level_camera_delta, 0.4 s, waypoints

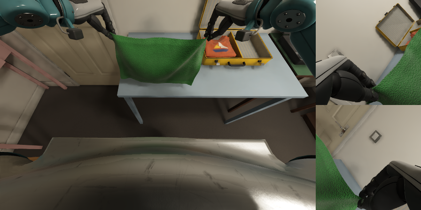R 186 245 392, -14 94 31, -38 -34 86, 0, tips 15 36 125, 21 50 126, 5 45 124. L -174 245 395, 15 94 31, -41 34 -85, 0, tips 16 -40 126, 23 -54 127, 4 -48 126. Base. Head 1 66. Camera 554, 0 91 41, 100 0 0

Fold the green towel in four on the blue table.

R501501502500500500500t502518494i498488496m500499499 L501501502500500500501t501480493i497514495m501506497 B448509500
